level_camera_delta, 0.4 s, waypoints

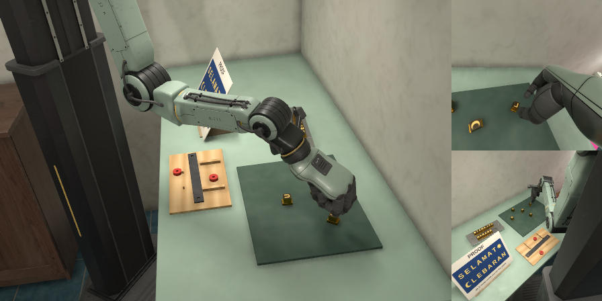R 187 684 757, 9 98 16, 81 2 -58, 14, tips 19 33 148, 20 79 150, 8 52 89, -13 49 79. Base. Camera 757, -5 56 83, 100 8 0

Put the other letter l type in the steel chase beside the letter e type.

R500507499499500500501i500500500m500500500r500500500 B500500500
